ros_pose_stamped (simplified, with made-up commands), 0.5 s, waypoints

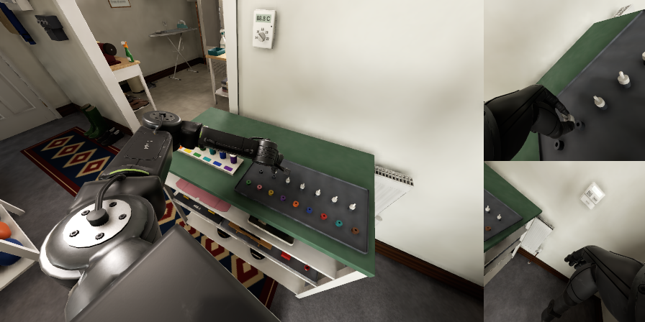R 376 -427 283, 0 0 -100, 100 0 0, 81, tips 13 -10 103, 18 89 104, 3 90 105, -11 90 102, -24 88 86. L 544 208 55, 5 1 -100, -100 -7 -5, 3, tips 13 -29 104, 13 -52 105, 6 -37 56, -8 -33 51, -17 -33 46. Base. Head 38 46. Camera 116 49 559, 55 43 -72, 61 -79 0
right_pose: {position: {x: 0.3756, y: -0.4274, z: 0.2825}, orientation: {x: -0.707, y: -0.707, z: 0.000, w: 0.001}}
right_gripper: {position: 0.0806}
right_thumb: {thumb_x: 0.0125, thumb_y: -0.0104, thumb_z: 0.1033}
right_index: {index_x: 0.0178, index_y: 0.0890, index_z: 0.1043}
right_middle: {middle_x: 0.0033, middle_y: 0.0896, middle_z: 0.1053}
right_ring: {ring_x: -0.0105, ring_y: 0.0899, ring_z: 0.1022}
right_little: {little_x: -0.0237, little_y: 0.0878, little_z: 0.0858}
left_pose: {position: {x: 0.5437, y: 0.2079, z: 0.0551}, orientation: {x: -0.732, y: 0.681, z: -0.015, w: 0.017}}
left_gripper: {position: 0.0032}
left_thumb: {thumb_x: 0.0126, thumb_y: -0.0287, thumb_z: 0.1044}
left_index: {index_x: 0.0132, index_y: -0.0518, index_z: 0.1052}
left_middle: {middle_x: 0.0056, middle_y: -0.0371, middle_z: 0.0564}
left_ring: {ring_x: -0.0082, ring_y: -0.0333, ring_z: 0.0512}
left_little: {little_x: -0.0172, little_y: -0.0327, little_z: 0.0461}
base: {forward: 0.0000, left: 0.0000, turn_left: 0.000}
head: {pan: 0.660, tilt: 0.800}

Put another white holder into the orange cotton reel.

right_pose: {position: {x: 0.3755, y: -0.4279, z: 0.2825}, orientation: {x: -0.707, y: -0.707, z: 0.000, w: 0.001}}
left_pose: {position: {x: 0.5304, y: 0.2854, z: 0.1047}, orientation: {x: -0.769, y: 0.639, z: -0.014, w: 0.019}}
left_gripper: {position: 0.0000}
left_thumb: {thumb_x: 0.0135, thumb_y: -0.0412, thumb_z: 0.0998}
left_index: {index_x: 0.0149, index_y: -0.0404, index_z: 0.1008}
left_middle: {middle_x: 0.0056, middle_y: -0.0371, middle_z: 0.0538}
left_ring: {ring_x: -0.0082, ring_y: -0.0338, ring_z: 0.0490}
left_little: {little_x: -0.0175, little_y: -0.0338, little_z: 0.0441}
base: {forward: 0.0000, left: 0.0001, turn_left: 0.000}
head: {pan: 0.658, tilt: 0.800}
